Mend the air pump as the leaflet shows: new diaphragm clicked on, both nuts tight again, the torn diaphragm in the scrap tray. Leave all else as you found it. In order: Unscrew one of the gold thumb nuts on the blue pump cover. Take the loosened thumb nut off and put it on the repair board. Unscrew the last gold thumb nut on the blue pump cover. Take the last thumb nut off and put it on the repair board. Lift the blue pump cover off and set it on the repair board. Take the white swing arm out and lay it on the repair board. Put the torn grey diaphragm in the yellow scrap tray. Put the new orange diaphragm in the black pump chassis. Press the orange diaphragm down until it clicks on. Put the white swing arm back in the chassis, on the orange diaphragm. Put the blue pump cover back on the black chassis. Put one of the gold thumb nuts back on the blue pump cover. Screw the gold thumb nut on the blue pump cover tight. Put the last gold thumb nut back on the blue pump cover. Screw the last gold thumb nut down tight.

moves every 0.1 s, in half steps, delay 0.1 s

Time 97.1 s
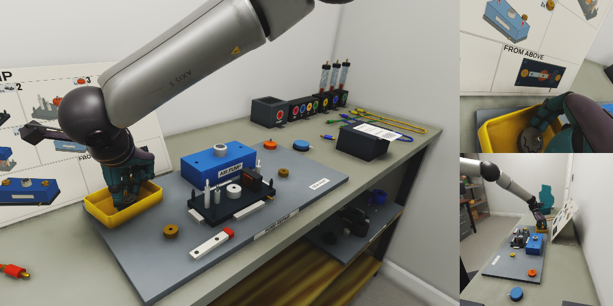C526 R454584365500600500499500600047t515515624i524577625m506577625r490541564l478540557e531484343

Ri500499500
R504494498r500500501l501500501
R504488498
R504476500
R502462500l500499501
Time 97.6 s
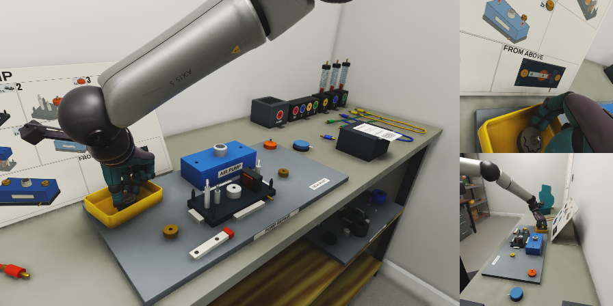C526 R454583365500600500499500600046t515516624i523577625m506577625r490540566l479540559e532483344

R510450507500498502500t500499500i500501500m500501500
R526442522500492502500
R551442544500484500500
R577446568500478500500
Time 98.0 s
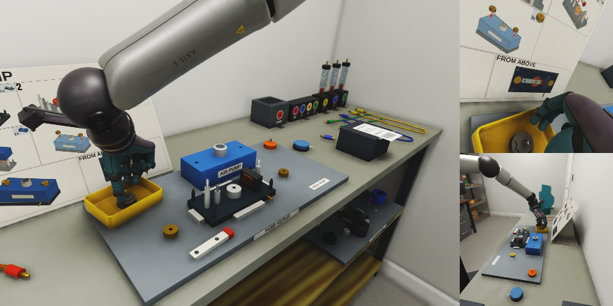C526 R455577366500600500498500600047t515516624i523578625m506578625r490540566l479539559e533477347

R594452585500472500500
R605460594500470500500e601432594
R609468599500470500500
R611474599500470500500
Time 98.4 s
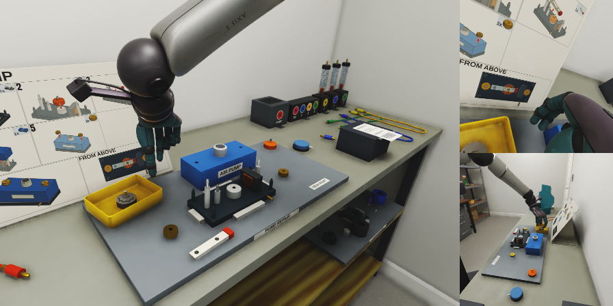C526 R468569378499600500484500599048t515516624i523578625m506578625r490540566l479539560e546465361

R613476601500470500500
R613480599500470500500
R613482601500470500500e613460549
R613486601500470500500e609466540
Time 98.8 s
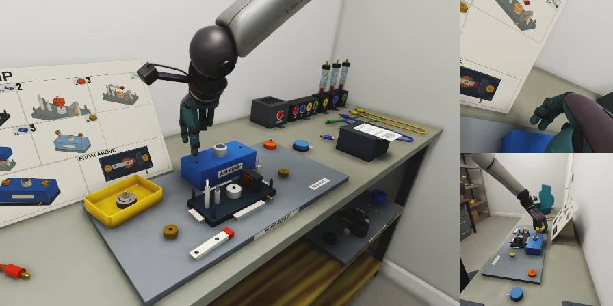C526 R485566394499600500468500595048t515516624i523578625m506578625r490540566l479539560e564456373

R612490603500470500500e610474534
R613494601500470500500e604480528
R611498601500470500500e597484521
R611502601500470500500e583486514
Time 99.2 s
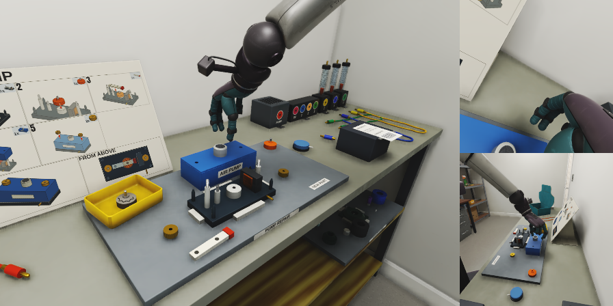C526 R502564411500600500452500588048t515516624i523578625m506578625r490540566l479539560e581451379

R611508601500470500500e566488509
R611516601500470500500
R607528596500470500500
R597542592502470502500
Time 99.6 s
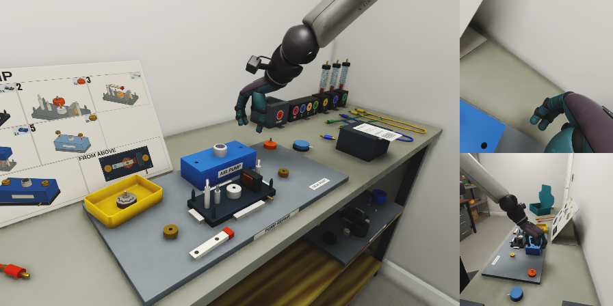C526 R520566427500600500438500579048t515516624i523578625m506578625r490540566l479539560e593448380

R576548576502472502500
R552546550502474502500
R530538524500478500500
R515524509
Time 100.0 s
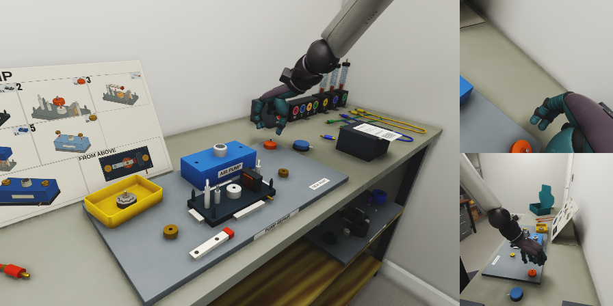C526 R533573440500600500427500568048t515516624i523578625m506578625r490540566l479539560e585450379

hold
hold
hold
hold
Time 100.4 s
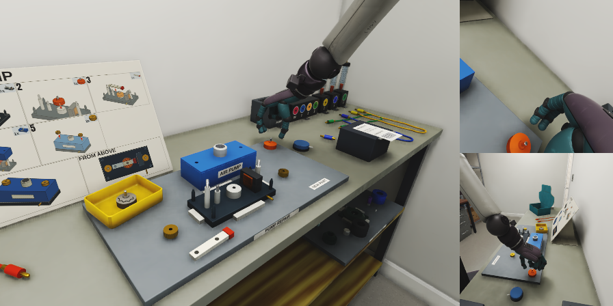C526 R535576441500600500423500563048t515516624i523578625m506578625r490540566l479539560e584454380

R498508496
R498520496
R498534496
R500540498
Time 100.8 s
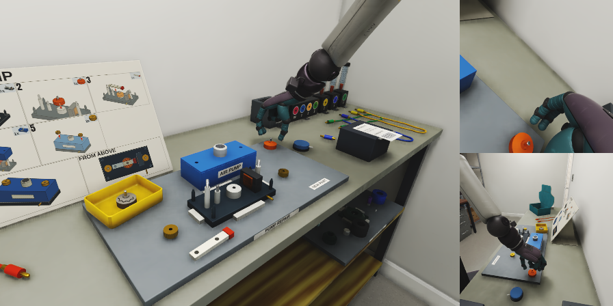C526 R535578441500600500423500563048t515516624i523578625m506578625r490540566l479539560e584455380

R500538498
R500526498t500505500i500495500m500495500
R500516498
R500508498t500505500i500495500m500495500
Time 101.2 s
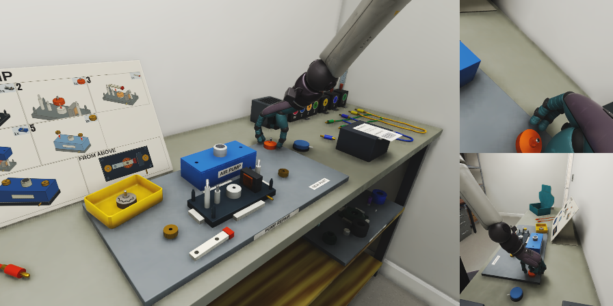C526 R534584441500600500423500564043t515518624i523576626m506575625r490540566l479539560e584460381

Rt500504500i500495500m500495500
Rt500504500i500495500m500495500
Ri500495500m500495500
Rt500499500i500494500m500501500
